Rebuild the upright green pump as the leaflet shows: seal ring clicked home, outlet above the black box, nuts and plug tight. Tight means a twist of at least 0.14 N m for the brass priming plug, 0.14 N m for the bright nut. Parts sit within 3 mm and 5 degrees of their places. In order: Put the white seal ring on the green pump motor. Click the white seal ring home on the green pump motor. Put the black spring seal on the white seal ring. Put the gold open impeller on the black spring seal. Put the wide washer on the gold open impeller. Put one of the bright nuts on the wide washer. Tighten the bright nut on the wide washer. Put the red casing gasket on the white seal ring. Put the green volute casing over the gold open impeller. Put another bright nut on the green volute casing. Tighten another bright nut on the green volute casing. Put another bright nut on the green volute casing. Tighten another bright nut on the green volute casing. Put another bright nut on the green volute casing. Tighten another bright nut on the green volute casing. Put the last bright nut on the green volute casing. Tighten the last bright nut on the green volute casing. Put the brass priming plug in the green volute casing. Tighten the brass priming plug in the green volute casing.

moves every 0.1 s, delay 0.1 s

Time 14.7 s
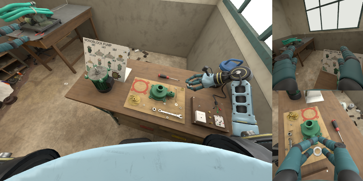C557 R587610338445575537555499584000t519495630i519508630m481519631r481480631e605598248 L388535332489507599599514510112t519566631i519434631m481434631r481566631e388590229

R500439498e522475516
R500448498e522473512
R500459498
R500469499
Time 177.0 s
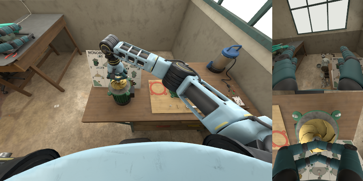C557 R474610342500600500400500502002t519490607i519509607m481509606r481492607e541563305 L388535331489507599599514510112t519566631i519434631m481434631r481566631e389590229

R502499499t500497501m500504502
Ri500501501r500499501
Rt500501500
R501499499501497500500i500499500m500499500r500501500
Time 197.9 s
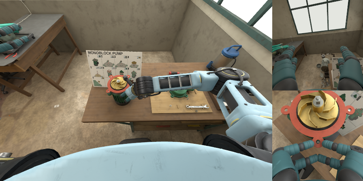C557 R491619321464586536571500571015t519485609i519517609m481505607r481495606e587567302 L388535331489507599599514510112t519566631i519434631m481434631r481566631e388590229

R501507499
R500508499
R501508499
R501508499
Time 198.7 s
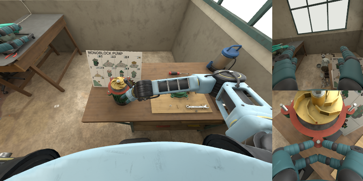C557 R491624321464586536571500571015t519485609i519517609m481505607r481495606e586569301 L388535331489507599599514510112t519566631i519434631m481434631r481566631e388590229

hold
Rt500504498i500492495m500495497r500505497
Rt500501500i500501500m500500501r500500501
Rt500498500i500502500m500502500r500498500
Rt500495500i500505500m500504499r500496499
Rt500490501i500509502m500515500r500485500
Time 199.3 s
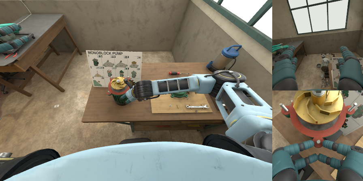C557 R491624321464586536571500571019t519483609i519519609m481508607r481492607e586569301 L388535331489507599599514510112t519566631i519434631m481434631r481566631e388590229

Ri500507501m500516501r500484501
Ri500504500m500514502r500486502
hold
hold
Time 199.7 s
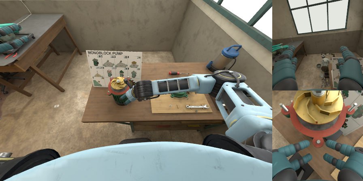C557 R491624321464586536571500571033t519475610i519525609m481523609r481477609e586569301 L388535331489507599599514510112t519566631i519434631m481434631r481566631e388590229

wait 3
Rt500498502i500502503m500502503r500498503
Rt500489512i500511513m500511513r500489513
Rt500476519i500525520m500526520r500474520
Rt500468518i500534518m500535518r500465518
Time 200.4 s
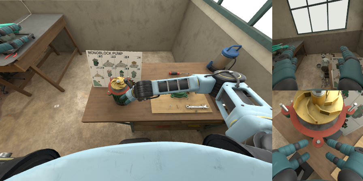C557 R491624321464586536571500571046t519468618i519531617m481530617r481470617e586569301 L388535331489507599599514510112t519566631i519434631m481434631r481566631e388590229

Rt500471510i500529511m500530511r500470511
Ri500519503m500519503r500481503
Ri500509500m500509500
hold
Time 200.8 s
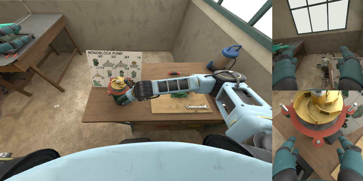C557 R491624321464586536571500571111t519435632i519565631m481565631r481435631e586569301 L388535331489507599599514510112t519566631i519434631m481434631r481566631e388590229

Rt500499499
R501490499t500511499i500488500m500488500r500512500
R501473499
R504455501t500511500i500488500m500489500r500512500
R508442504499502500500t500511500i500489500m500489500r500511500
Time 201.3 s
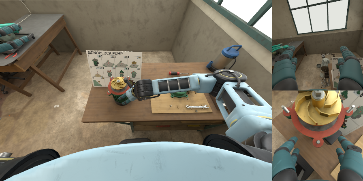C557 R491622321464586536571500571098t519443631i519558632m481558632r481443631e587568301 L388535331489507599599514510112t519566631i519434631m481434631r481566631e388590229

R517441512497504500500t500512500i500489500m500489500r500511500
R529449521494507500500t500511500i500489500m500489500r500511500
R541462530491510499500t500510500i500489500m500489500r500511500
R551476536490513499500t500505500i500496500m500496500r500504500
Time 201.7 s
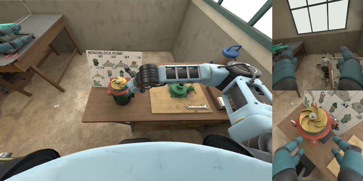C557 R496603326466587535574502567070t519458631i519544631m481544631r481456631e593558301 L388535331489507599599514510112t519566631i519434631m481434631r481566631e389590229

R557487539489514499500t500504500i500496500m500496500r500504500
R560495540489515499500t500501500i500499500m500499500r500501500
R561500539489515499500t500507499i500489499m500489499r500511499
R561503538490515498500t500501500i500497500m500497500r500502500
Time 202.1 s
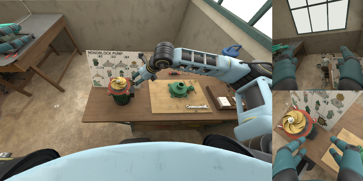C557 R513599338471591529583509555060t519462631i519539631m481540631r481461631e602556295 L388535331489507599599514510112t519566631i519434631m481434631r481566631e388590229

R562505537490515498500t500506499i500490499m500490499r500510499
R563506535490516497500t500497500i500503500m500502500r500497500
R565507531490516497500i500503500r500497500
R566508527491516497500e512496489
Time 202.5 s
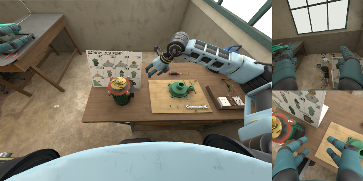C557 R533601349477595522591513539052t519465631i519533631m481534631r481466631e607555291 L388535331489507599599514510112t519566631i519434631m481434631r481566631e388590229

R568510521491516497500e512494489
R569511516491517496500
R570513510492517495500
R570514505492517495500
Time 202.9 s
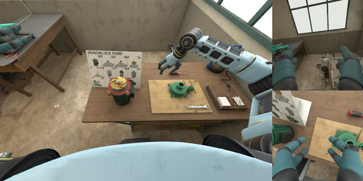C557 R554604356484597515597513521057t519463631i519537631m481537631r481463631e611554286 L388535331489507599599514510112t519566631i519434631m481434631r481566631e388590229

R570516500492517495500
R569519497492517495500
R565524496492517494500
R557530496492517494500
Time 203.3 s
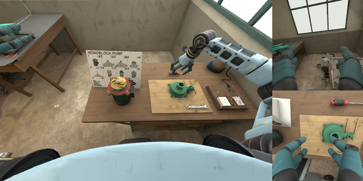C557 R576609356490599509600509502057t519463631i519537631m481537631r481463631e615554282 L388535331489507599599514510112t519566631i519434631m481434631r481566631e388590229

R544535496493516494500
R529538497495514495500
R516535498496511495500
R507529498497508496500
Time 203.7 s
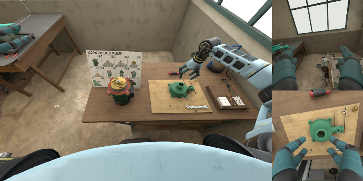C557 R589619356496600503599504486057t519463631i519537631m481537631r481463631e615556281 L388535331489507599599514510112t519566631i519434631m481434631r481566631e388590229

R503520499
R501511499
hold
hold
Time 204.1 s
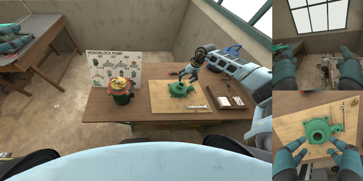C557 R591627355499600500598501479057t519463631i519537631m481537631r481463631e613558283 L388535331489507599599514510112t519566631i519434631m481434631r481566631e388590229

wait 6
R499499499
hold
hold
hold
